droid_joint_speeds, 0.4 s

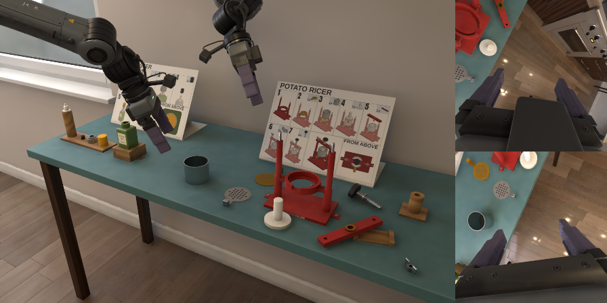R joints 34 70 -71 117 -38 -26 -98, 384 -272 1143, 31 25 -92, 54 -84 -5, 94. L joints 51 0 -63 72 -46 -53 136, 576 -156 1244, 49 -33 -81, 26 -83 50, 94. Torso joints 786. Base. Camera 964 -971 1549, -44 77 -45, 87 49 -2

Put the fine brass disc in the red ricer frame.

[0.00, 0.00, 0.00, 0.00, 0.00, 0.00, 0.00, 0.00, 0.00, 0.00, 0.00, 0.00, 0.00, 0.00, 0.00, 0.00, 0.000, -0.013, -0.048, 0.294]
